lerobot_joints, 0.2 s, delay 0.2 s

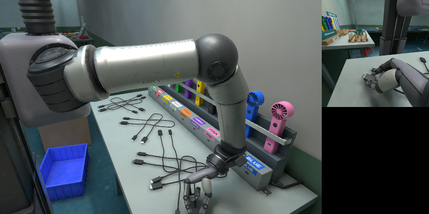R joints 107 29 9 87 144 81 65, 294 -322 825, -45 -58 -68, -79 62 0, 6, tips 13 26 104, 13 52 105, 5 37 56, -8 34 50. Torso joints 778. Base. Camera 50 -567 1269, 45 78 -43, 87 -49 1
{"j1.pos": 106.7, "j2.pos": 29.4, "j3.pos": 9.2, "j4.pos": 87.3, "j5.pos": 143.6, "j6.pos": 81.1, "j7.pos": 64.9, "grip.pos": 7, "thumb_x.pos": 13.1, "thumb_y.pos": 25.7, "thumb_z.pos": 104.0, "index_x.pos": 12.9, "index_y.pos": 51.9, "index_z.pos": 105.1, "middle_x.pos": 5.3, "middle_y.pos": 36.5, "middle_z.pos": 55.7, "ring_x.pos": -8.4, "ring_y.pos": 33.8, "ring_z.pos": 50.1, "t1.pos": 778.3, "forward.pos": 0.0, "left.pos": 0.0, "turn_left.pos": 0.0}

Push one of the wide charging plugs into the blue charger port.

{"j1.pos": 109.1, "j2.pos": 27.5, "j3.pos": 9.1, "j4.pos": 90.2, "j5.pos": 140.9, "j6.pos": 81.2, "j7.pos": 64.2, "grip.pos": 0, "thumb_x.pos": 13.4, "thumb_y.pos": 33.0, "thumb_z.pos": 102.1, "index_x.pos": 14.0, "index_y.pos": 45.0, "index_z.pos": 103.1, "middle_x.pos": 5.3, "middle_y.pos": 36.5, "middle_z.pos": 54.0, "ring_x.pos": -8.4, "ring_y.pos": 34.7, "ring_z.pos": 48.4, "t1.pos": 778.3, "forward.pos": 0.0, "left.pos": 0.1, "turn_left.pos": 0.0}
